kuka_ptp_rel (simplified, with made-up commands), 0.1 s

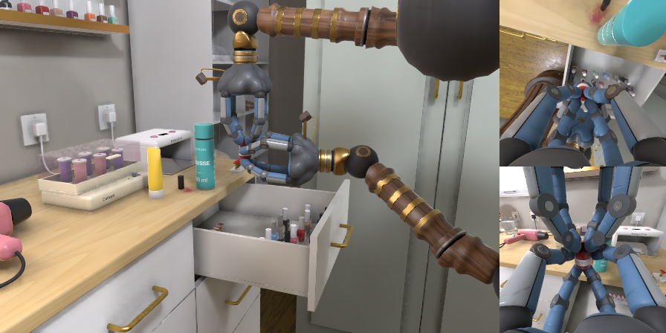R joints 61 -15 -63 126 50 -52 82, 665 17 299, 77 64 0, 45 -54 -71, 22, tips 0 -32 178, 32 1 178, 1 10 179, -11 -1 178. L joints -67 92 84 98 -92 -95 145, 670 22 353, 0 0 -100, 100 -7 0, 15, tips 0 17 179, 17 0 179, 0 -17 179, -18 0 179. Torso joints 259. Camera -99 684 532, 73 -64 -24, -66 -75 0

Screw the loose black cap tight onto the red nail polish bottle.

R: GRIP(7.3)
L: PTP_REL {A1 -0.01, A2 0.06, A3 -0.08, A4 -0.04, A5 -0.07, A6 -0.06, A7 0.05}
L: GRIP(17.5)
L: SET_thumb({thumb_x 0.0, thumb_y 2.4, thumb_z 0.0})
L: SET_index({index_x 2.1, index_y 0.0, index_z -0.2})
L: SET_middle({middle_x 0.0, middle_y -1.9, middle_z -0.5})
L: SET_ring({ring_x -2.2, ring_y 0.0, ring_z 0.1})
